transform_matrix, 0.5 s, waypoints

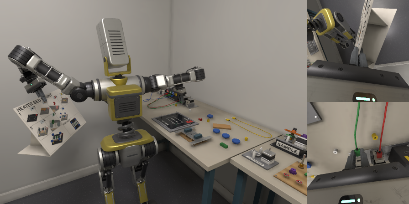R 260 -572 65, 2 -25 -97, 99 11 -1, 15. L 219 420 221, -39 -33 -86, 44 75 -49, 3. Base. Camera -1024 243 573, 87 -38 -32, -40 -92 0
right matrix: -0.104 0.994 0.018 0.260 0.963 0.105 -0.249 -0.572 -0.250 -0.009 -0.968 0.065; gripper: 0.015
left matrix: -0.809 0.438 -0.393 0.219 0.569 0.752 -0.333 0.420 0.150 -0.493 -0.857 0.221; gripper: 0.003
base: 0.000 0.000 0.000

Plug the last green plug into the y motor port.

right matrix: -0.102 0.995 0.021 0.260 0.962 0.103 -0.251 -0.577 -0.252 -0.006 -0.968 0.058; gripper: 0.000
left matrix: -0.808 0.436 -0.395 0.219 0.569 0.750 -0.337 0.419 0.149 -0.497 -0.855 0.221; gripper: 0.000
